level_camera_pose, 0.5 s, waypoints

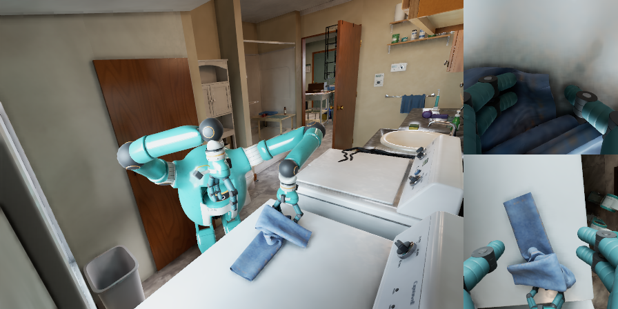R -65 369 597, 5 100 -7, -59 9 80, 78, tips 0 -48 145, 12 47 147, -12 47 147. L 171 580 755, -3 100 4, 72 5 -69, 51, tips 0 35 145, 12 -34 147, -12 -34 147. Base. Camera 598, -4 34 94, 99 11 0
R484592399505600493441509580078t500500500i500500500m500500500 L543645439497600504572505431051t500500500i500500500m500500500 B500500500

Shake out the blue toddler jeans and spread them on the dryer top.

R484592399505600493441509580079 L543646439498600502572503431042t500495500i500504500m500504500
